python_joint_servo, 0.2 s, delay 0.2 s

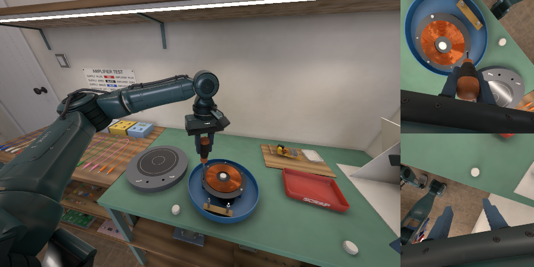R joints 102 73 -89 121 -81 99 10, 367 -310 175, 0 -1 -100, 64 -77 0, 56. L joints 101 37 -84 99 100 -101 -80, 456 148 212, 0 0 -100, -61 80 0, 29. Torso joints 335. Base. Camera 113 32 487, 80 30 -51, 35 -94 0
right.servo_j([1.778, 1.267, -1.549, 2.110, -1.406, 1.736, 0.166])
right.gripper.move(0.056)
left.servo_j([1.758, 0.649, -1.469, 1.724, 1.749, -1.760, -1.392])
left.gripper.move(0.029)
torso.move(0.335)
base.move(0.000, 0.000, 0.000)

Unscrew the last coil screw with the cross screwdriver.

right.servo_j([1.778, 1.266, -1.549, 2.109, -1.406, 1.736, 0.167])
left.servo_j([1.797, 0.653, -1.528, 1.733, 1.774, -1.731, -0.417])
left.gripper.move(0.000)
